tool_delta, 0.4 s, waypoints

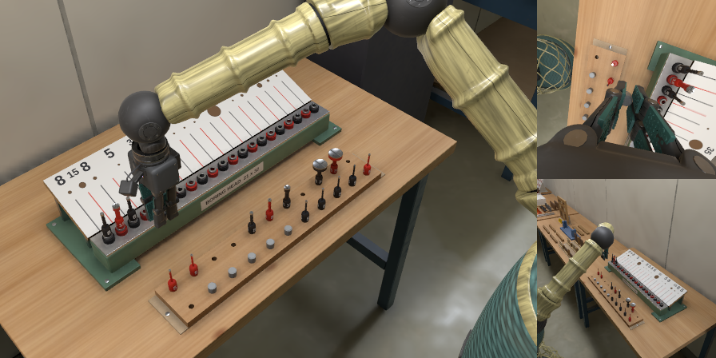R -204 842 761, 0 100 -1, -70 0 72, 13. Base. Camera 1043, 0 70 71, 100 0 0

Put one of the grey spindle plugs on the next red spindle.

R477586484499501501487 B500500500
